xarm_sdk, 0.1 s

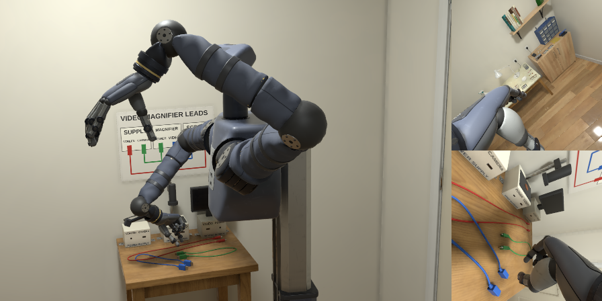R 219 -475 94, -50 20 -84, -44 -90 5, 11, tips 15 28 124, 15 65 125, 6 44 74, -10 40 66, -22 39 60. L 337 402 669, 0 0 -100, -100 0 0, 96, tips 15 12 123, 21 -106 124, 4 -106 125, -13 -107 122, -28 -104 102. Base. Camera 254 1545 880, -11 -97 -21, -99 12 -3
right.set_servo_cartesian([218.8, -475.2, 93.8, 176.8, 32.6, -27.8])
right.set_gripper_position(100)
right.move_thumb(14.8, 28.0, 124.5)
right.move_index(15.2, 64.7, 125.4)
right.move_middle(6.1, 43.9, 74.3)
right.move_ring(-10.0, 40.0, 66.2)
right.move_little(-21.7, 39.0, 59.7)
left.set_servo_cartesian([336.9, 401.9, 668.7, -179.9, 0.0, -89.9])
left.set_gripper_position(850)
left.move_thumb(15.0, 12.0, 123.1)
left.move_index(21.1, -105.6, 124.2)
left.move_middle(4.0, -106.2, 125.3)
left.move_ring(-12.6, -106.9, 121.5)
left.move_little(-28.2, -104.4, 102.2)
base.move(0.0, 0.0, 0.0)

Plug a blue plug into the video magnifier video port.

right.set_servo_cartesian([208.6, -468.6, 96.1, 174.0, 35.1, -34.9])
right.set_gripper_position(99)
right.move_index(15.0, 65.2, 125.5)
right.move_middle(6.0, 43.8, 73.6)
right.move_ring(-10.0, 40.0, 66.3)
right.move_little(-21.5, 39.0, 59.7)
left.set_servo_cartesian([337.1, 402.3, 668.5, -179.9, 0.0, -89.9])
